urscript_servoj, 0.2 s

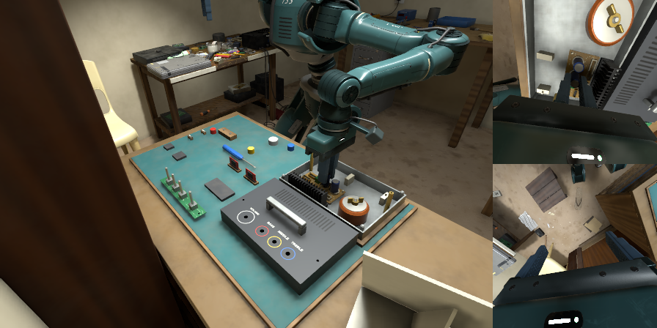R joints 139 52 -109 113 -55 97 -121, 357 -215 307, 0 0 -100, 0 100 0, 110. L joints 103 118 -105 107 -97 87 104, 219 587 57, 1 0 -100, 91 41 1, 16. Torso joints 357. Base. Camera 501 1058 477, -16 -80 -58, -97 24 -6
servoj([2.4281, 0.9010, -1.9048, 1.9806, -0.9603, 1.7003, -2.1114]) # right
rq_move(0) # right
servoj([1.7922, 2.0619, -1.8372, 1.8592, -1.6919, 1.5198, 1.8111]) # left
rq_move(217) # left
set_torso([0.357])
set_base([0.000, 0.000, 0.0000])

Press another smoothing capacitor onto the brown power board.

servoj([1.7882, 2.0574, -1.8519, 1.8555, -1.6945, 1.5019, 1.8137]) # left
rq_move(236) # left
set_base([0.000, 0.000, 0.0003])
